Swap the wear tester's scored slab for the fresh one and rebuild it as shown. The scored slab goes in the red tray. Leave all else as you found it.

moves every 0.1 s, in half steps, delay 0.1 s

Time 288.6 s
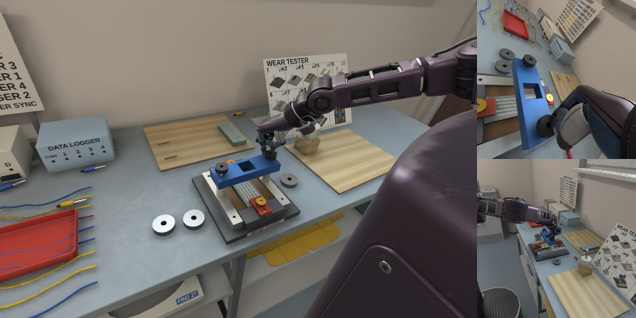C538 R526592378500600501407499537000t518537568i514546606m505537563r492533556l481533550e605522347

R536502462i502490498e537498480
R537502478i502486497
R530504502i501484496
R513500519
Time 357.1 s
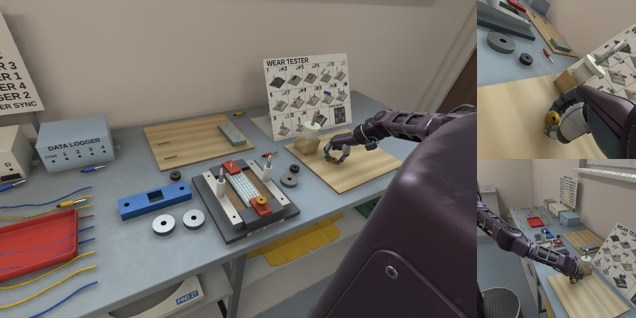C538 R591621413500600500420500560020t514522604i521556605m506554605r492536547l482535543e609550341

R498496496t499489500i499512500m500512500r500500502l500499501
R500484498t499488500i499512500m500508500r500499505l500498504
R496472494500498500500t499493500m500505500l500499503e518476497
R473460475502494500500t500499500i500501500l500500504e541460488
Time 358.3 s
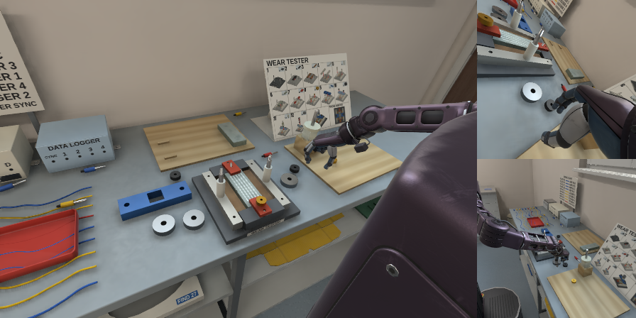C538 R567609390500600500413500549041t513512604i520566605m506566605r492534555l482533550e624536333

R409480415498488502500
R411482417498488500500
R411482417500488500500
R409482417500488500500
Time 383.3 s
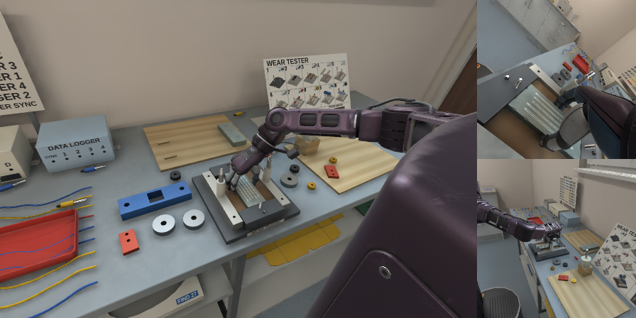C538 R512615368500600500412500452050t512508605i520570606m505570605r492534555l482533550e586552349

R498480498t504541487i498478495m499478493l501501498
R498460496i498478496r500500498
R500438498r500500498l500500498
R500426498m500478494r500500498l500500498
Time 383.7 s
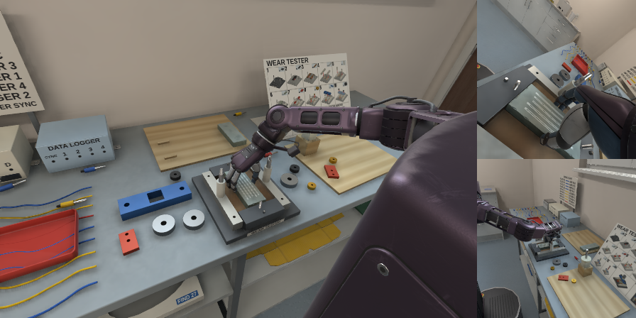C538 R512612368500600500412500452048t513509605i519569605m505569605r492534552l483533547e586551350

R498422498500502500500
R498422498r500500498l500500498
R498424496e508460508
R498428496500502500500e510460505
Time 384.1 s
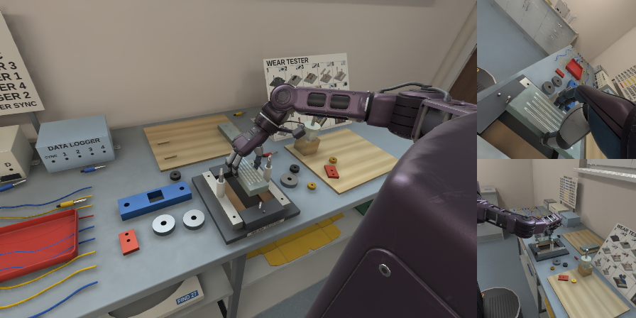C538 R512598368500600500412500453048t513509605i520569605m505569605r492534550l482533545e589545351

R492444496500514500500r500501499l500501499
R484462495500528500500
R466474492500538500500
R447478491500542500500
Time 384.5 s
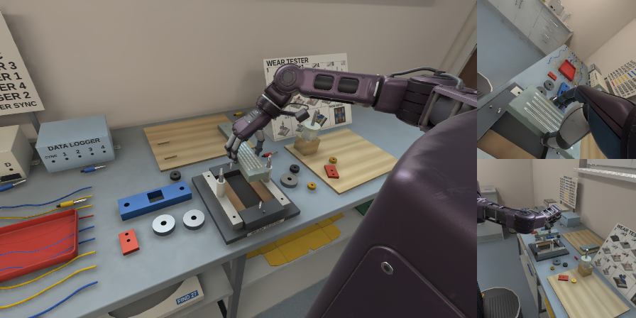C538 R511588368500600500408500461048t513509605i520569605m506569605r492534548l482534543e591539352

R423480486500542500500r499501499l500501499
R407484485500542500500
R401484483500542500500e427480514
R403488485500542500500
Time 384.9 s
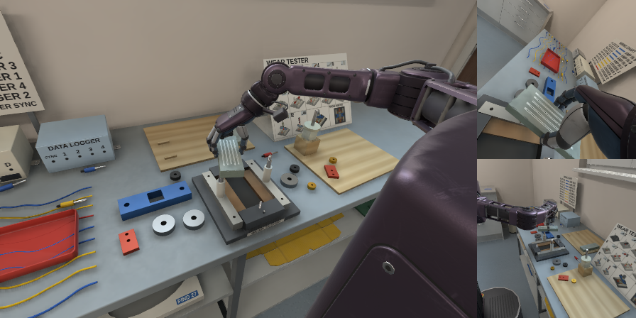C538 R498585366500600500401500487048t513509605i520569605m506569605r491535547l482535543e584536353

R407490485500544500500
R415496487500544500500
R431502488502542500500
R449506491502540500500
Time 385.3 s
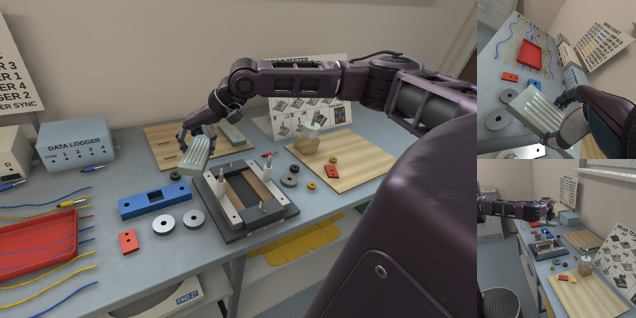C538 R480584364501600499401501516048t513509605i520569605m506569605r491535547l482535542e569534355

R472508494502534502500
R486508497500526502500
R494504496500514500500
R498500496500506500500
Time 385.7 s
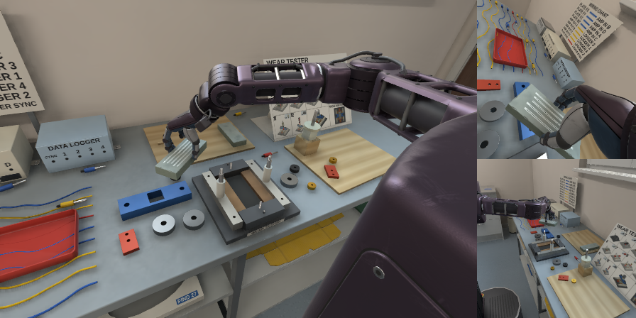C538 R473586363500600500407500538048t513509605i520569605m506569605r491535547l482535542e562535354

hold
hold
hold
B500502500
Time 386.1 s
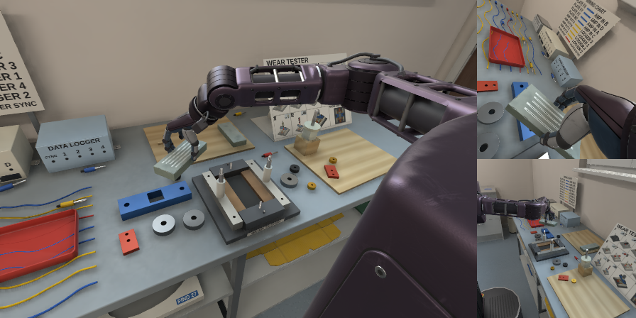C538 R473586363500600499408500540048t513509605i520569605m506569605r491535547l482535542e562535354

B498510500
B496522501
B493535501
B492545501
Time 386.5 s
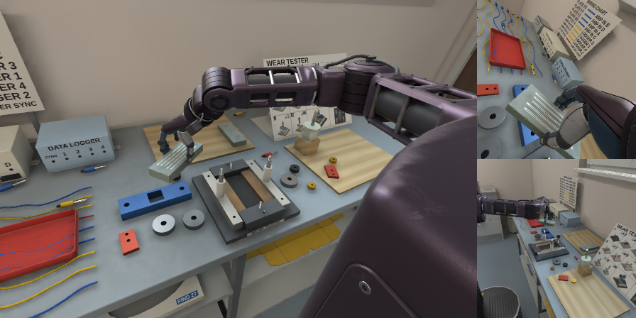C538 R469586360500600499408500540048t513509605i520569605m506569605r491535547l482535542e558535352

B490554501
R500496498 B489561502
B488565502
B488567502
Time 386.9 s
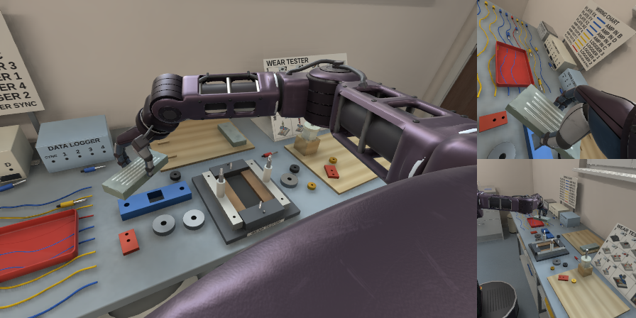C538 R449586345500600499408500539048t513509605i520569605m506569605r491535547l482535542e540535339

B488567502
B488566502
B489560502
B490554502
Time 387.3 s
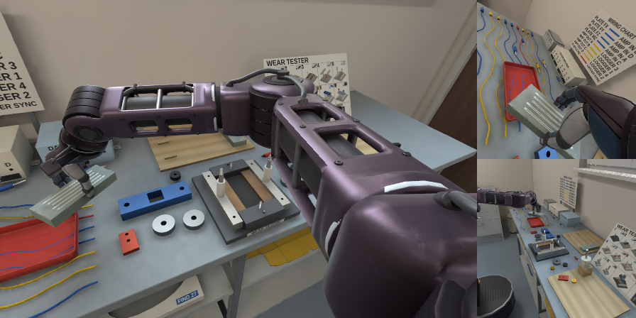C538 R426586328500600500408500539048t513509605i520569605m506569605r491535547l482535542e518535322

B491546502
B493537501
B496524501
B498512500
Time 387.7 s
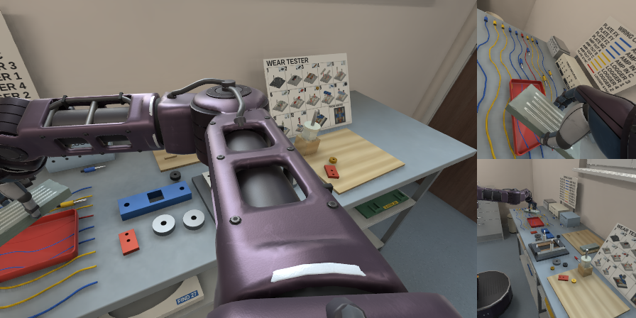C538 R411586316500600500408501539048t513509605i520569605m506569605r491535547l482535542e501535310

hold
hold
hold
hold
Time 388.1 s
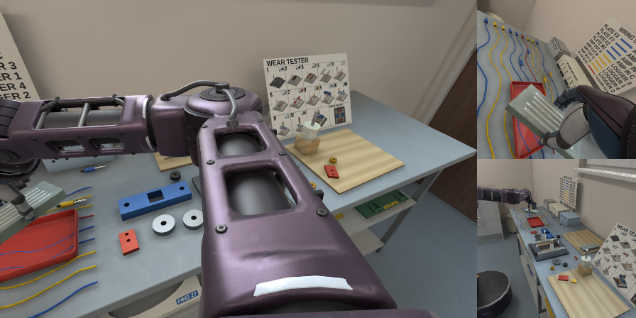C538 R411586316500600499408500539048t513509605i520569605m506569605r491535547l482535542e499535308

hold
hold
hold
R490508499500508500500
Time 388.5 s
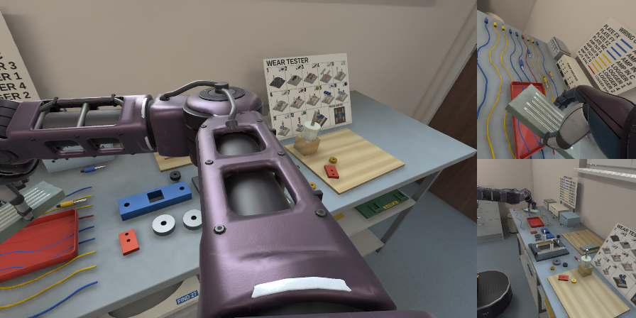C538 R410586316500600499408500539048t513509605i520569605m506569605r491535547l482535542e499535308

R476524501500518500500
R456544504500528500500
R444556507502534500500
R436568509502540500500
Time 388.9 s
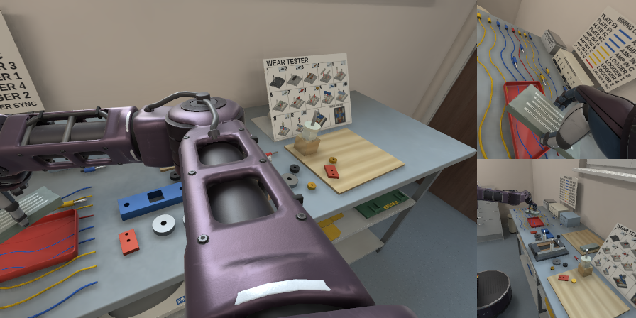C538 R405592317500600499413501550048t513509605i520569605m506569605r491535547l482535542e494538307

R438570509502542500500
R450564507502542502500
R464552504502540502500
R480540501502532502500
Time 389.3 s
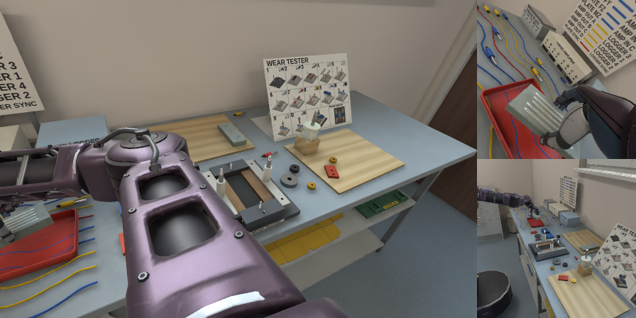C538 R394605319500600499430501571048t513509605i520569605m506569605r491535547l482535542e479547300

R490530499502522500500
R498514498
R500504496502504500500
hold
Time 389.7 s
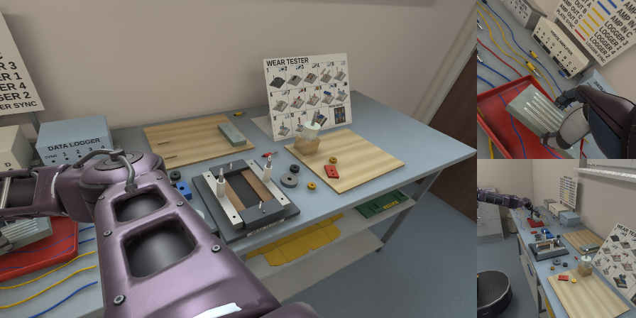C538 R393611319500600500440500580048t513509605i520569605m506569605r491535547l482535542e473551295

hold
hold
R502514500
R502532504498500500500e494510492
R502542502
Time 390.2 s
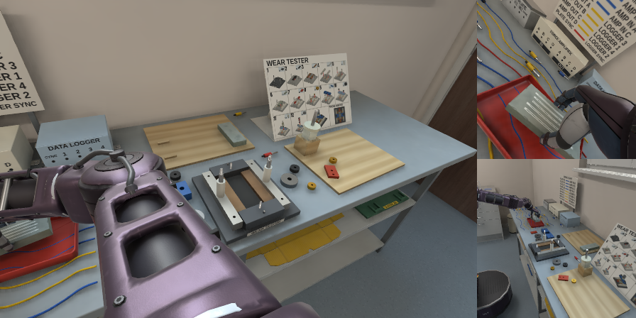C538 R393611319500600501440499580048t513509605i520569605m506569605r491535547l482535542e473552295

R500534500
R500524496
R502512498
R502506498
